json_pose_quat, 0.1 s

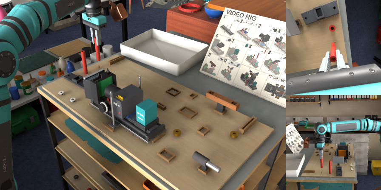R 782 91 150, 0 0 -100, 30 95 0, 17. Base. Camera -151 -637 665, 73 39 -57, 47 -88 -1
{"arm": {"position": [0.782, 0.091, 0.150], "rotation": [0.001, 0.151, 0.989, 0.001], "gripper": 0.017}, "base": [0.000, 0.000, 0.000]}

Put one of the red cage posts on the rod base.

{"arm": {"position": [0.761, 0.054, 0.184], "gripper": 0.000}}
